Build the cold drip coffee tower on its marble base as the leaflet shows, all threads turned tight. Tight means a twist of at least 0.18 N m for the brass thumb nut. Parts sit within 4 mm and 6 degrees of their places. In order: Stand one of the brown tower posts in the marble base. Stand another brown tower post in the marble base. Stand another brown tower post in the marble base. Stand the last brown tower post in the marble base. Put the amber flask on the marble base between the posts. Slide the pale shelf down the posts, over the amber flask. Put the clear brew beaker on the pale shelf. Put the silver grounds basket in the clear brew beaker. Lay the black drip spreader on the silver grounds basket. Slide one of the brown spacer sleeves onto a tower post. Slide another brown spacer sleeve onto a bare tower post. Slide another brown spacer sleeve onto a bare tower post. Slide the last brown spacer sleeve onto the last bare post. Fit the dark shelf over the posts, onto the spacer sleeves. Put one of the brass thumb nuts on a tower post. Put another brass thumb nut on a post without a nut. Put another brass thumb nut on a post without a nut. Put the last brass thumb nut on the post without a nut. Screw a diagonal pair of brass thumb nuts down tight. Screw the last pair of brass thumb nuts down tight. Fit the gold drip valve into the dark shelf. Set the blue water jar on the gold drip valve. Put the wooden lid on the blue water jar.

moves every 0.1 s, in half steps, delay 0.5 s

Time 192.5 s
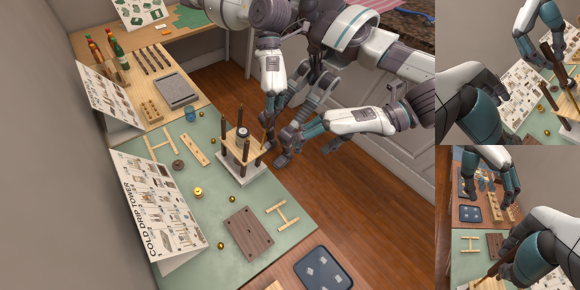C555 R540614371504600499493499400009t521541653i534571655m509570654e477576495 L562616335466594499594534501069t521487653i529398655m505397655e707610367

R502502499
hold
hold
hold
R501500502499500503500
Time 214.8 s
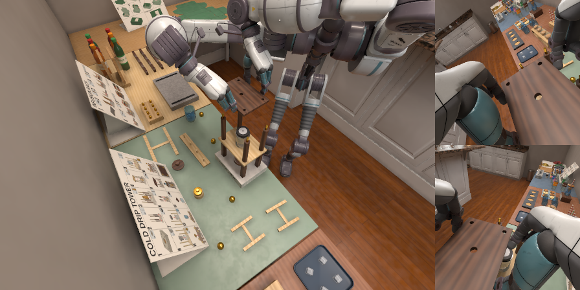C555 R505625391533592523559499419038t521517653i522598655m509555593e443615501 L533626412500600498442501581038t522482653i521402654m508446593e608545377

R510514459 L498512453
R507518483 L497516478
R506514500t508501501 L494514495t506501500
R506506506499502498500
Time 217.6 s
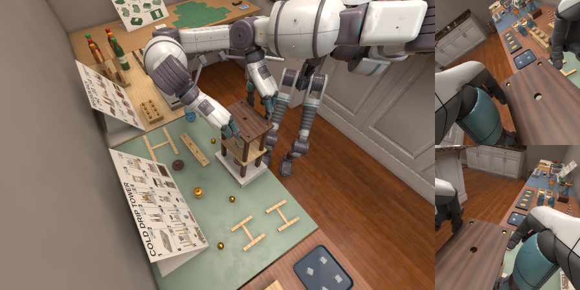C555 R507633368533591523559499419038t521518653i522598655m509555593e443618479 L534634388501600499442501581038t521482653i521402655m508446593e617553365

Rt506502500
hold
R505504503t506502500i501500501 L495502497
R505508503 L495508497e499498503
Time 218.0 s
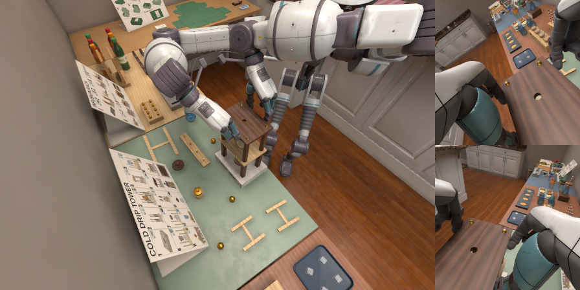C555 R507635368534591523559499419038t521518653i522599655m509555593e443619479 L534636388501600499442501581038t521482653i521402655m508446593e616554365

R505510503 L495508497
Rt505502500 L495504497
hold
hold
R502502499 L500500500
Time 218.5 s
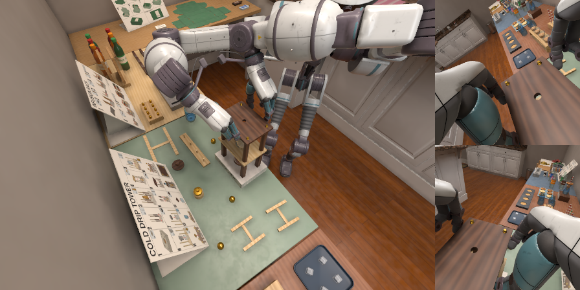C555 R507636368533591523559499419038t521518653i521598654m509555593e443619479 L534637388501600499442502581038t521482653i521402655m508446593e616554365

R497502497 L505500503t504501500
R494500495 L508500504
R492496494 L508496506i501501500
R494472495500502500500t502501501e499486498 L506472505
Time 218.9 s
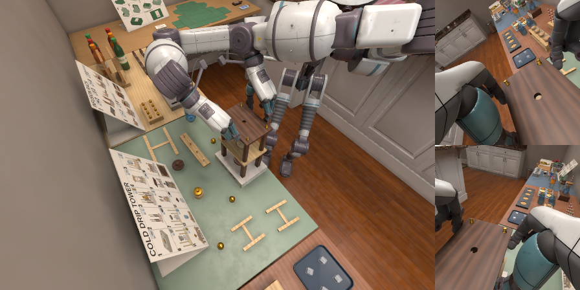C555 R507637368533591523559499419038t520518653i521598655m509555593e443619479 L534638388501600499442502581038t521482653i521402655m508446593e616553366

R497450497498504501500t499500501i499500500 L501446502t499499500i499501500
R496454493489510506500t497498500 L500422500t497495500i499504500
R491480486480516510500 L501420502i499504500
R486502481475520512500 L501446502t498495500i500505500
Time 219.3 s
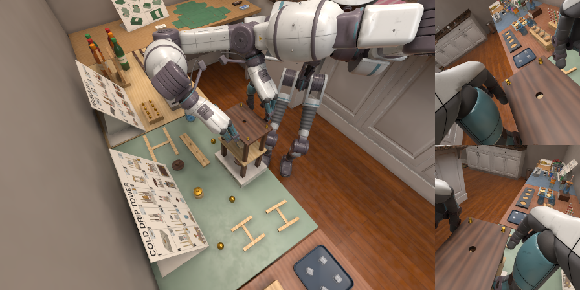C555 R506637367534591523559499419037t524519653i522598655m509555593e443619479 L535638389500600498442502581038t524483653i523402655m508446593e616553365

R485512480473524513500 Lt499496500i500504500
R486516477471524513500t499500500
R487516479471524515500 L499502498t500499500i500502500
R489516478471524515500 Lt501493499i501509499m500500498
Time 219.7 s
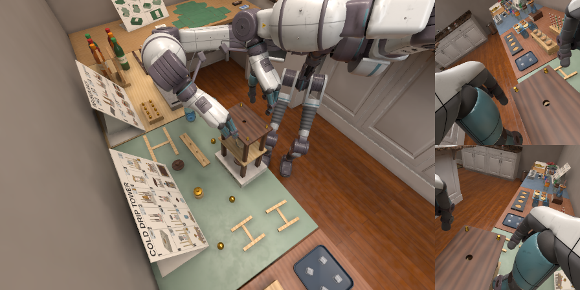C555 R505630365533593518555496417037t523519654i521598655m509555593e443617479 L536626389500600499442501582035t523481653i522405655m508446593e619550367

R489516478469524514500 Lt500498500i500501500m501500500
R489516478469524514500 Lt500495499i500505499m500500499
R490514480471522513500 Lt499502500i499496500m500500501
R494510487482516508500
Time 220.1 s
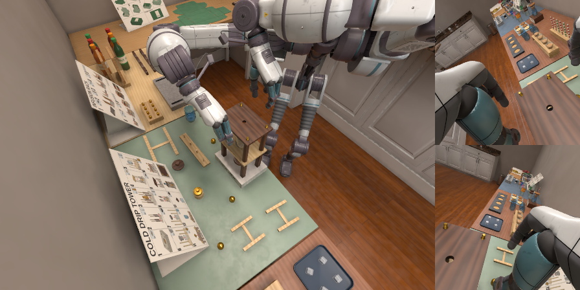C555 R502632360525597496543485411038t522518653i521598655m509555593e442617487 L536622390501600499442501582028t521476653i522409655m508446593e621547368

hold
hold
hold
hold
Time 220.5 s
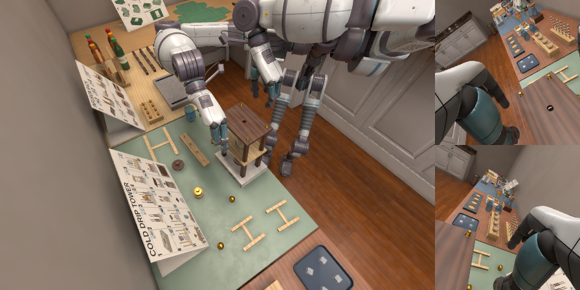C555 R499635355513595473530471409038t521518653i521598655m509555593e442618495 L536622390500600499442501582022t522472653i522414654m509446592e621547368

hold
hold
R502500499 L502498499
Re500494500
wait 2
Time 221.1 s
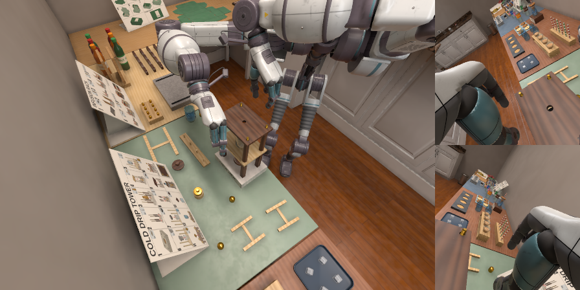C555 R498635353510594467526466410038t521518653i521598655m509555593e442618497 L536622390501600499442501582026t521474653i522410654m509446593e621547368

hold
hold
R500494500 L500496500
R501478502499500503500e501506496 L501482502498500501500e499500490
R501460502e501504491 L501462502e497496484
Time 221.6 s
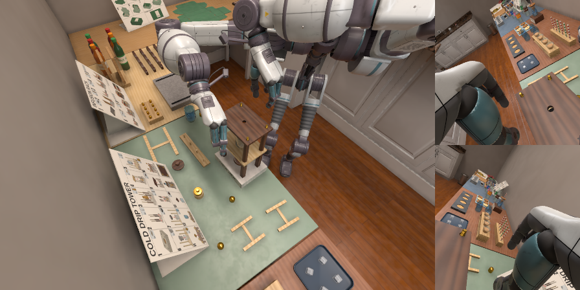C555 R499635353510594467526466410038t521518653i521598655m509555593e442617497 L536621389500600499442501582026t521474653i522410654m509446593e621546368

R503446501e503502489 L501446502e500484485
R502442499500500500500e505498484 L500440500e503470497
R500444500e505490488 L500446500500500500500e505460503
R500450500e505486490 L501452502e504456507
R500456500e508486491 L501458502e504458505
